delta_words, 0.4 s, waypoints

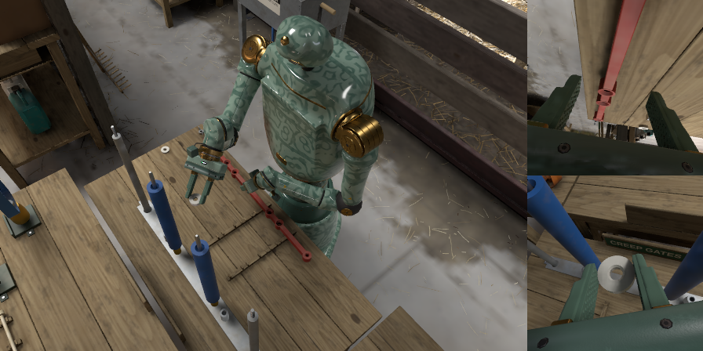R -194 1010 659, -33 64 -70, -91 -1 42, 37. L -43 1349 947, -33 81 47, -82 0 -57, 70. Base. Camera 1443, 0 81 59, 100 -1 0

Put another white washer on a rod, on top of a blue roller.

R right 31 up 104 near 128 ccw 17 close 37 L right 1 down 14 near 1 tipaway 0 B500500500
